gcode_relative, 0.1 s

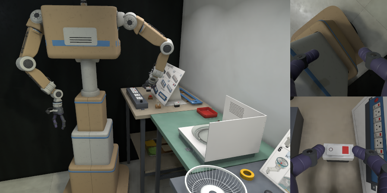R 332 -419 930, 76 14 -64, 19 -98 0, 38, tips 0 -28 145, 0 26 146. L -56 224 757, -18 -2 -98, 53 84 -11, 58, tips 0 38 146, 0 -37 147. Base. Camera -1364 -357 1454, 94 -2 -34, -1 -100 1

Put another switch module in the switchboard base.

T1 G91 G1 X-12.4 Y11.2 Z12.8 A0.1 B-0.1 C0.6 S22.8
T2 G91 G1 X0.0 Y0.0 Z0.0 A0.0 B0.0 C0.0 S58.8
